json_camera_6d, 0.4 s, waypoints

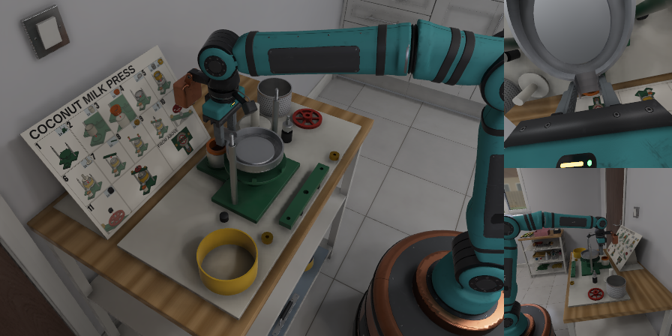R -65 -82 990, -1 69 73, -52 61 -59, 40. Camera 792, 0 -69 -72
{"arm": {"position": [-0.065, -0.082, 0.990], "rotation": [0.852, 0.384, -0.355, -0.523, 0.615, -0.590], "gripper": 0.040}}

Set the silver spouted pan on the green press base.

{"arm": {"position": [-0.065, -0.078, 0.993], "rotation": [0.848, 0.381, -0.369, -0.530, 0.610, -0.588], "gripper": 0.030}}
